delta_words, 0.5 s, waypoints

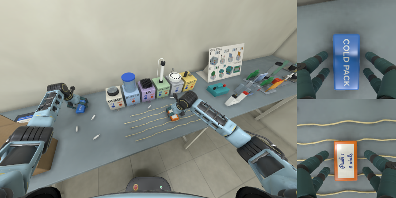R 175 570 388, -8 95 31, 96 -1 28, 65, tips 19 -41 131, 19 41 131, -19 41 131, -19 -42 131. L -510 586 465, -5 96 27, 99 0 17, 69, tips 19 43 131, 19 -43 131, -19 -43 131, -19 43 131. Base. Head 0 48. Camera 616, 0 74 67, 100 0 0

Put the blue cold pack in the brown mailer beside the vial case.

R down 24 tipaway 0 close 32t500511500i500489500m500489500r500512500 L down 10 tipaway 0 close 32t500488500i500512500m500512500r500488500 B500500500 E500500
